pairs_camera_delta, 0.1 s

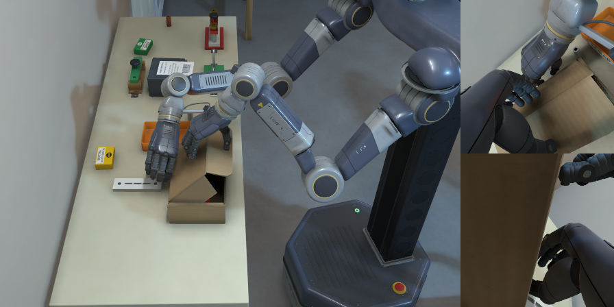R -178 55 1500, -25 85 46, 6 49 -87, 24, tips 15 27 125, 21 66 125, 4 67 125, -13 67 122, -28 69 109. L -52 -16 1414, 10 72 69, 99 -7 -8, 66, tips 15 -6 124, 21 -87 125, 4 -87 125, -12 -88 122, -28 -89 109. Base. Camera 1140, 0 -72 -69

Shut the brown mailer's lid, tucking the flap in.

R: position x=+0 y=+0 z=+0 rotation rx=+0.0 ry=+0.1 rz=+0.0 grip=-1 thumb thumb_x=+0 thumb_y=-1 thumb_z=+0 middle middle_x=+0 middle_y=+0 middle_z=+0 ring ring_x=+0 ring_y=+0 ring_z=+0 little little_x=+1 little_y=+0 little_z=-1 | L: position x=-2 y=+4 z=+4 rotation rx=+0.0 ry=-3.3 rz=+3.0 grip=-1 thumb thumb_x=-1 thumb_y=-1 thumb_z=+0 index index_x=+0 index_y=+0 index_z=+0 middle middle_x=+0 middle_y=+0 middle_z=+0 ring ring_x=+0 ring_y=+1 ring_z=+0 little little_x=+0 little_y=+0 little_z=+0 | base forward=+0 left=+0 turn_left=+0.0
